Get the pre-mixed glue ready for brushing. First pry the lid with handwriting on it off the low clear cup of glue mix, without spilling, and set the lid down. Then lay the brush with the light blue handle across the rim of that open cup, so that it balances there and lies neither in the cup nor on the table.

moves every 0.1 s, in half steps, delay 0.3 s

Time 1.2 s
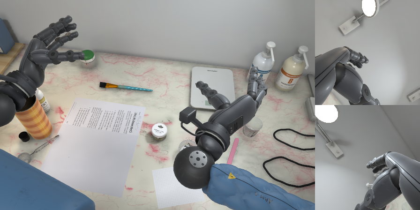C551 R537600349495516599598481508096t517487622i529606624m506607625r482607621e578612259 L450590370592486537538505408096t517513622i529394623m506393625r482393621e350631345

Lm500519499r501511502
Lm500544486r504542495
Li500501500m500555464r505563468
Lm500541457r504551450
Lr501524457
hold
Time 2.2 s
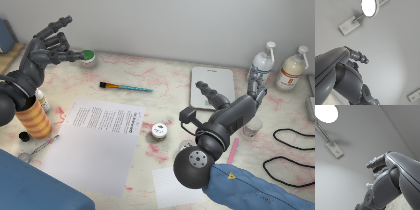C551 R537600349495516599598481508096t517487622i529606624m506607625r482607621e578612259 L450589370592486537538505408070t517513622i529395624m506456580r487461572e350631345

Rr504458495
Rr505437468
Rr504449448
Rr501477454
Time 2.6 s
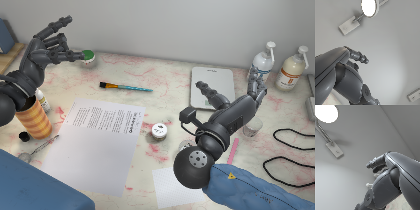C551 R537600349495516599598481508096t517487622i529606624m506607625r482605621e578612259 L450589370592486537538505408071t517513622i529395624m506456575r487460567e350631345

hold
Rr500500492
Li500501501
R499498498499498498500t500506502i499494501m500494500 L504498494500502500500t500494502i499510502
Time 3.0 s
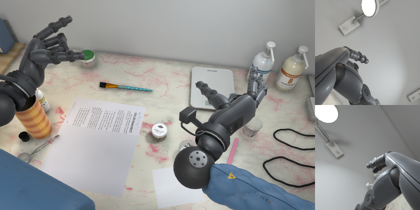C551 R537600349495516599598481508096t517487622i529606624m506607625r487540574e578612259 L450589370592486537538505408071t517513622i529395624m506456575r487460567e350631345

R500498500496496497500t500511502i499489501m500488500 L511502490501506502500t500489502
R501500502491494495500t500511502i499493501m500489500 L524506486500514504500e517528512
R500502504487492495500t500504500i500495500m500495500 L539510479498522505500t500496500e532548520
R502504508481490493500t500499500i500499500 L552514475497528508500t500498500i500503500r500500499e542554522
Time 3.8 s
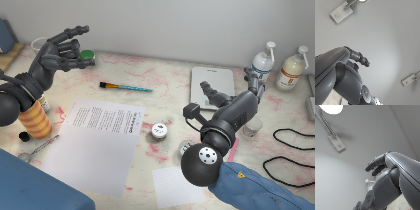C551 R538602350489527596596478517082t517497624i528595625m506596625r487540567e579614257 L460592365597491522523505403055t517503624i528406626m506456575r487460567e357638349

R502504514475484490500t500498499i500501500m500501500r500501500 L561512466501534515500
R502504514475484490500r500500501 L560514467500530518500e526480503
R502506514475486490500r500500502 L557514466501526521500t500503499e525466501
R502506514475486490500 L551514467504520527500
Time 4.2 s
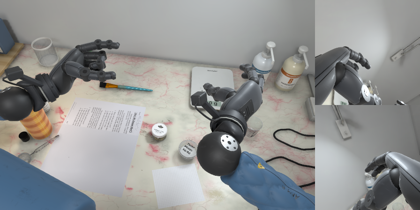C551 R539604354481545587591475532071t517504625i528591625m506591625r487540565e580616255 L474596357600499496496505400044t517495624i527412626m506456573r487460566e365642351

R501508515475484490500 L542516471506514530500
R500508513477484489500 L532518474507508532500
R500508513477484489500 L524520477508502534500
R499510512477484489500 L517520481510498535500
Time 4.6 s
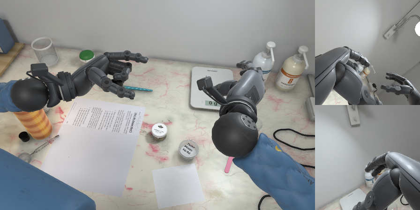C551 R540607357476563574585476548078t517499623i528594625m506594625r487540566e579614256 L488600349596515476475503403054t517502624i528405625m506456575r487460567e371634352

R501514511477482489500 L510522484511494532500
R498518510477482489500 L506526486511490532500
R497520508477482489500 L503526488511486532500e519444480
R495524504480480490500 L501530488510486531500e518444478
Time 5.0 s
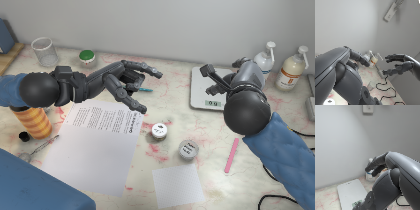C551 R540610360473577558576480562078t517499623i528594625m506594625r487540567e578611259 L494606345588541475472502404054t517502623i528405625m506456575r487460567e378623350

R492528502480478492500e498500519 L500536491509484529500e526458481
R492536497482478491500e501508520 L500548496509482527500e532474483
R490544494482476491500e504514513 L503560501510480526500
R487546486485474492500 L505570502508478521500
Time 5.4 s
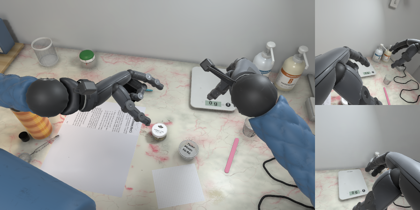C551 R540616361473588539564486576078t517499623i528594625m506594625r487540567e576608262 L495614343577563487480504402054t517502623i528405625m506456575r487460567e382612345

R485552483488474494500 L510582502502478514500
R482560480491474495500 L516592506498480505500
R479564475491472495500 L520600508496482497500
R479568470494472496500 L524600508493486490500
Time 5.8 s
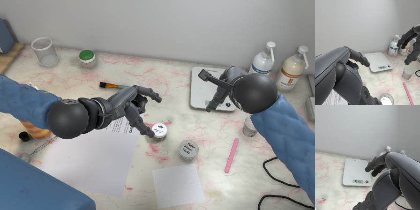C551 R538626359473594521548493588078t517499623i528594625m506594625r487540567e577611264 L495628343564577502494508400054t517502623i528405625m506456575r487460567e391607342

R478568468495472498500 L529598506490490485500
R482562471495474498500 L531590505490492485500
R483552475496478497500 L529578504490492485500
R486540480497484499500 L522558500492494488500
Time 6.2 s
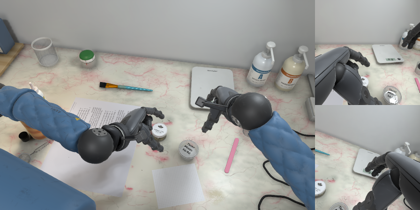C551 R534641354473596510528498596078t517499623i528594625m506594625r487540567e581619261 L500650346564577508508504400054t517502623i528405625m506456575r487460567e400617345

R489526487497490499500 L515538499497498493500e512550506
R494512492497494499500 L506518499498500496500e504540505
L500504500e502524504
hold
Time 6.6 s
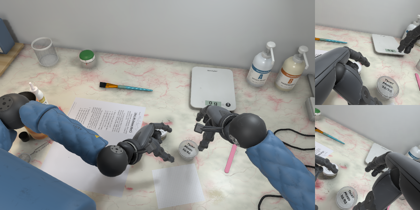C551 R531654349474596502511501599078t517499623i528594625m506594625r487540567e583625259 L507668347571570507513496401054t517502623i528405625m506456575r487460567e405631348

hold
hold
hold
hold
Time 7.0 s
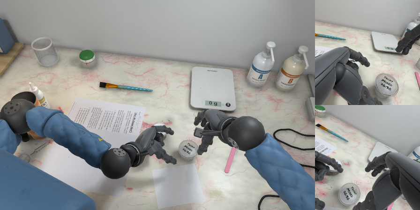C551 R530656348474597500508502600078t517499623i528594625m506594625r487540567e583626259 L508671347572569506513495401054t517502623i528405625m506456575r487460567e406636348

R496494497 L496494497
hold
L496496497
hold
hold
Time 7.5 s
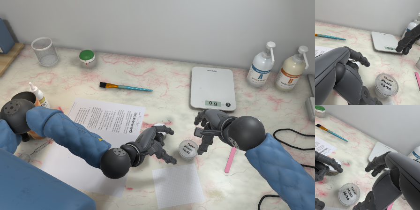C551 R530656348474597500509502600078t517499623i528594625m506594625r487540567e583626259 L508671347572569506513495401054t517502623i528405625m506456575r487460567e406636348

hold
Le498476496
Le500450491
Le501444488
Le500446487
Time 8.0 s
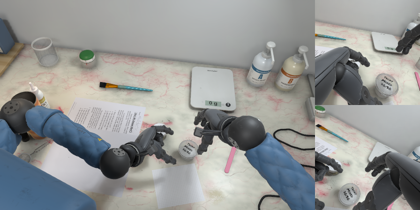C551 R530655348474597501509502600078t517499623i528594625m506594625r487540567e583626259 L508671347572569506513495401054t517502623i528405625m506456575r487460567e406636348

Le504440480
Le505452482
hold
hold
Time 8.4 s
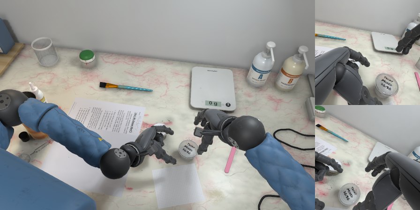C551 R530655348474597500509502600078t517499623i528594625m506594625r487540567e583626259 L508671347572569506513495401054t517502623i528405625m506456575r487460567e406624346

hold
hold
L502500499t500495500i500503500
L507506501t500494500i500504500e507522505
R497502499 L514516502t500494500i500504500e512548512
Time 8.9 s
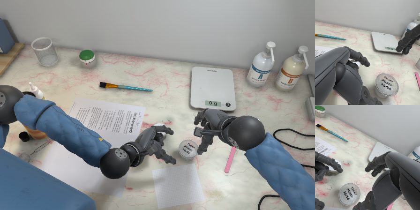C551 R530655348474597500509502600078t517499623i528594625m506594625r487540567e583626259 L508670347572569506513495401054t517502623i528405625m506456575r487460567e407618343

R495508498 L520524504t500494500i500504500e519558511
R493516499 L527532505t500494500i500504500e523560507
R491524500 L531534505t500495500i500504500e526564503
R488530499 L529532504t500495500i500504500e525566501
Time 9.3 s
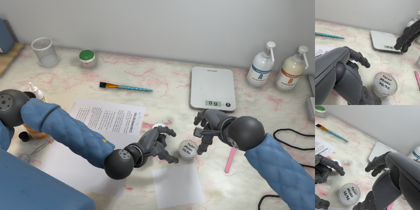C551 R530656348474597500509502600078t517499623i528594625m506594625r487540567e583626259 L511673347572569506513495401046t517496623i528409625m506456575r487460567e408622344

R487536500 L524528504i500504500e521560499
R487536500 L520522504t500497500i500504500e516548497
R488534499 L516514501t500497500i500504500e513536496
R489532501 L510508497i500504500e510528497
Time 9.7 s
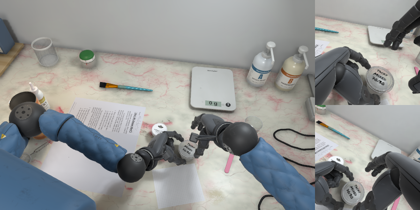C551 R528663348474597500509502600078t517499623i528594625m506594625r487540567e584627259 L518681349572569506513495401038t517490623i527415625m506456575r487460567e414636345

R491530500 L504502498t500498500i500505500e504522500
R491524500 L500498500t500498500i500505500e502514499
R492518497 Lt500497500i500505500
R492514497 Lt500496500i500506500
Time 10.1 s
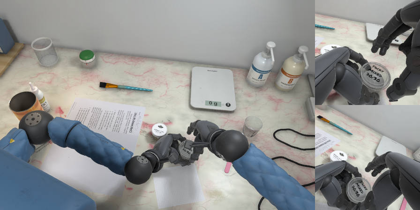C551 R526671348474597500509502600078t517499623i528594625m506594625r487540567e584629260 L521685349572569506513495401032t517487623i527419625m506456575r487460567e417644345

R495510498 Lt500490499i499511498m500500499r500500499
R496506500 Lt501477496i498522494m500500497r500500497
R497502499 Lt503467492i498530490
Lm500500497r500500497
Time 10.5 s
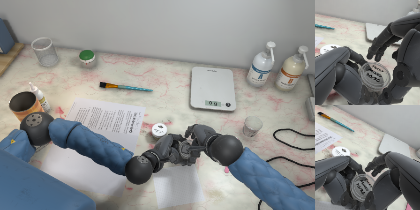C551 R525676348474597500509502600078t517499623i528594625m506594625r487540567e584629261 L521685349572569506513495401029t517486624i526424625m506456575r487460567e417645345

Lt505466491i497531490m500500497r500500497
Lm500500497r500500497
Lm500500497r500500497
Rt500504500i500498500m500497500
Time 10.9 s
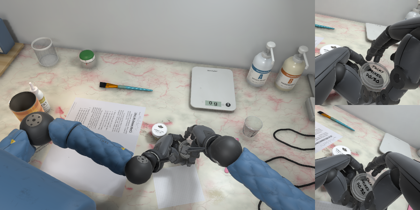C551 R525677348474597501509502600078t517499623i528594625m506594625r487540567e584630261 L521685349572569506513495401025t515482623i526426624m506456571r487460563e417645345

R497498499502500499500t500510500i499492500m500492500 Li497531489m500500497r500500497
R497498499504500498500t500513500i499489500m500488500
R496498497504500500500t500513500i499489500m500488500 Lt506467491m500500497r500499498
R496496497504500500500t500502500i500501500m500499500
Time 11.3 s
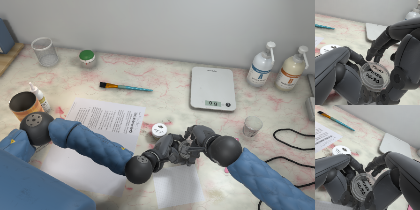C551 R525677348474597501509502600075t517501623i528593625m506593625r487540567e584630261 L521685349572569506513495401024t515482623i526427625m506456568r487460560e417645345

R496496497504500498500t500511500i500497500m500498499r500500498
R496498500504500498500t501521498i499492500m500493498r500500497 Lt507467491m500499498r500499499
Rt502526497i499488500m500489498
R497496499i499488499m500489498r500500497 L498498496500500500500
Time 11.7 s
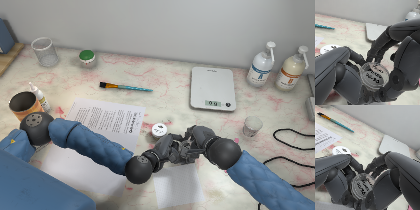C551 R524677348474597504509498600061t517508623i527586625m506585625r487540566e584630261 L521685349572569506514495401024t515482623i526427625m506456565r487459558e417645345

Rt502527496i499485499m500486498r500500497
hold
Ri499486499r500500497
hold
